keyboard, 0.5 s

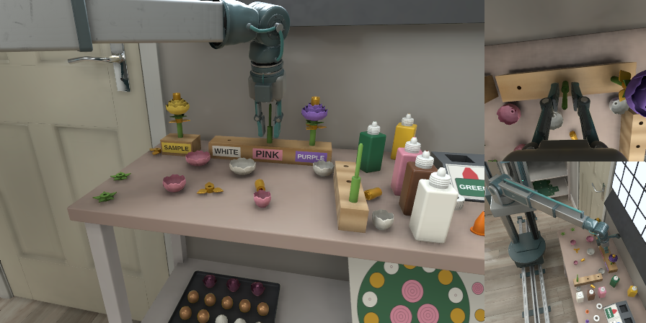R 59 203 687, 7 97 25, 96 0 -28, 22. Base. Camera 1077, -1 38 92, 100 1 0

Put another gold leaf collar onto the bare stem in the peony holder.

> a52 r12 s76 i2 e13 l1
